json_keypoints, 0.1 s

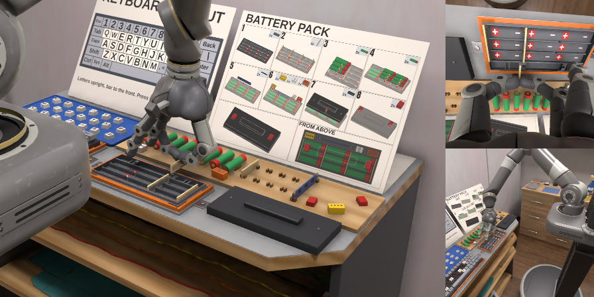R 565 101 47, 1 6 -100, 2 100 6, 0, tips 0 -11 158, 30 100 174, 0 8 160, -30 100 174. Base. Camera -289 -550 589, 76 49 -43, 55 -83 2
{"arm": {"points": [564.0, 94.5, 167.1, 564.6, 91.2, 46.7, 565.0, 111.2, 47.8], "thumb": [0.0, -11.2, 157.5], "index": [30.3, 100.1, 174.3], "middle": [0.0, 8.3, 159.5], "ring": [-30.3, 100.1, 174.4]}, "base": [0.0, 0.0, 0.000]}

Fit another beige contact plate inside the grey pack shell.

{"arm": {"points": [527.1, 148.0, 167.1, 527.1, 141.9, 46.8, 527.5, 161.9, 47.4], "thumb": [0.0, -8.7, 156.2], "index": [30.3, 99.7, 174.5], "middle": [0.0, 5.0, 157.7], "ring": [-30.3, 99.7, 174.6]}, "base": [0.2, 0.0, 0.000]}
